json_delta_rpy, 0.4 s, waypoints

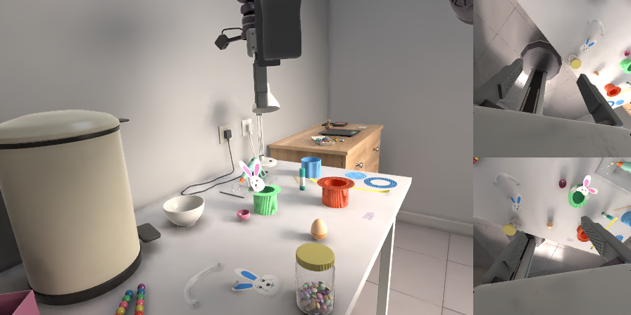R 368 -456 325, 0 0 -100, 0 -100 0, 104. L 373 -58 395, 0 0 -100, 0 -100 0, 104. Camera 396 190 373, 5 -96 -26, -100 -4 -7

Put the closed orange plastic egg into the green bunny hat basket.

{"right": {"position": {"x": -0.5, "y": 0.3, "z": 41.0}, "rotation": {"roll": 0.0, "pitch": 0.1, "yaw": 0.0}}, "left": {"position": {"x": 0.2, "y": -0.8, "z": 40.5}, "rotation": {"roll": -0.1, "pitch": 0.0, "yaw": 0.0}}}
